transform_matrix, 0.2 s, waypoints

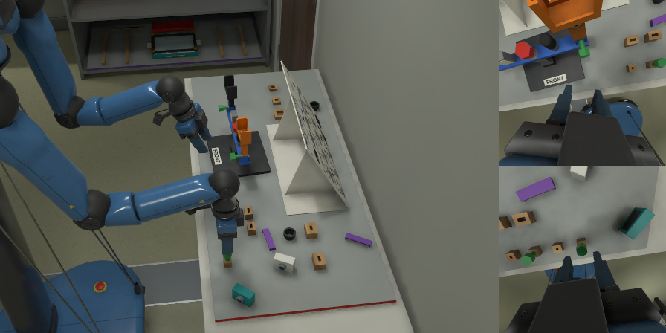R 535 -197 109, 0 -1 -100, 1 -100 1, 37. L 504 130 176, 37 1 -93, -35 -93 -15, 38. Base. Camera 467 -1186 1348, 9 71 -70, 99 -13 0
right matrix: 1.000 0.010 -0.001 0.535 0.010 -1.000 -0.006 -0.197 -0.001 0.006 -1.000 0.109; gripper: 0.037
left matrix: 0.862 -0.348 0.369 0.504 -0.380 -0.925 0.014 0.130 0.336 -0.152 -0.929 0.176; gripper: 0.038
base: 0.000 0.000 0.000

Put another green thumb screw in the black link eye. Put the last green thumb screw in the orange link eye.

right matrix: 1.000 0.010 0.001 0.535 0.010 -1.000 -0.004 -0.197 0.000 0.004 -1.000 0.109
left matrix: 0.811 -0.518 0.273 0.513 -0.535 -0.845 -0.013 0.070 0.237 -0.135 -0.962 0.164
base: 0.000 0.001 0.001
